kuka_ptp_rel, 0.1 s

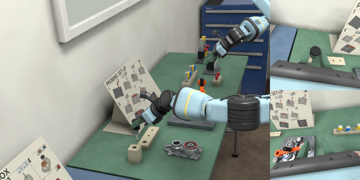R joints 147 66 -118 125 -119 55 61, 551 -285 227, 74 12 -66, 17 -99 0, 40. L joints 129 53 -112 88 -115 36 45, 707 346 176, 77 -10 -62, -12 -99 0, 31. Torso joints 429. Base. Camera 181 1522 902, 37 -83 -41, -93 -37 -8

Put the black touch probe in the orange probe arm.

R: PTP_REL {A1 -0.02, A2 0.04, A3 0.00, A4 -0.10, A5 0.06, A6 -0.05, A7 -0.15}
L: PTP_REL {A1 0.74, A2 -0.30, A3 0.46, A4 2.59, A5 0.55, A6 1.05, A7 -0.24}
L: GRIP(18.8)
